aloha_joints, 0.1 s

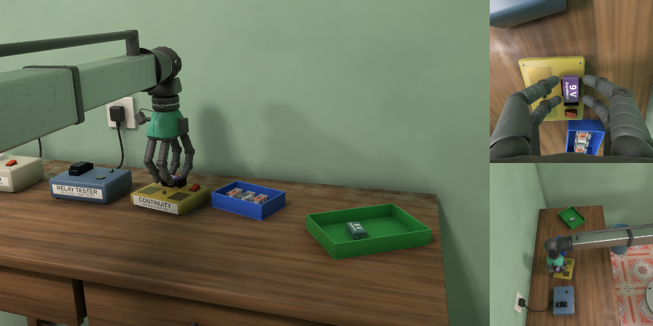R joints -70 238 251 0 -90 16, 377 912 54, 0 0 -100, 58 81 0, 35, tips 19 -26 147, 18 25 147, -18 25 147, -18 -25 146. Torso joints 770. Camera 450 -146 411, 8 95 -30, 100 -10 -2
[-1.227, 0.238, 0.251, -0.001, -1.568, 0.280, 0.28, 0.019, -0.026, 0.147, 0.018, 0.025, 0.147, -0.018, 0.025, 0.147, -0.018, -0.025, 0.146, 0.770]

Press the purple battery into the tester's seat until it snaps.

[-1.227, 0.238, 0.251, 0.000, -1.568, 0.280, 0.28, 0.019, -0.026, 0.147, 0.018, 0.026, 0.147, -0.018, 0.025, 0.147, -0.018, -0.025, 0.146, 0.781]
